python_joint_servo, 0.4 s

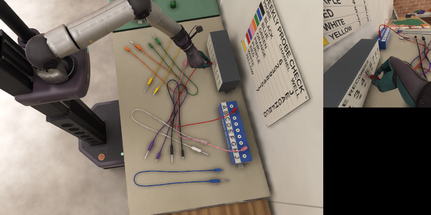R joints -21 87 5 63 92 -52 19, 690 100 57, 67 2 -75, 0 -100 -3, 0, tips 17 36 124, 16 57 126, 6 45 63, -10 43 56, -22 42 51. Torso joints 935. Base. Camera 422 -490 1168, 0 33 -94, 99 -14 -5
arm.servo_j([-0.363, 1.517, 0.079, 1.105, 1.605, -0.899, 0.330])
arm.gripper.move(0.000)
arm.move_thumb(0.017, 0.036, 0.124)
arm.move_index(0.016, 0.057, 0.126)
arm.move_middle(0.006, 0.045, 0.063)
arm.move_ring(-0.010, 0.043, 0.056)
arm.move_little(-0.022, 0.042, 0.051)
torso.move(0.935)
base.move(0.000, 0.000, 0.000)

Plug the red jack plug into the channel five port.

arm.servo_j([-0.356, 1.538, 0.090, 1.043, 1.618, -0.902, 0.280])
arm.move_thumb(0.022, 0.070, 0.105)
arm.move_index(0.024, 0.021, 0.104)
arm.move_little(-0.022, 0.042, 0.052)
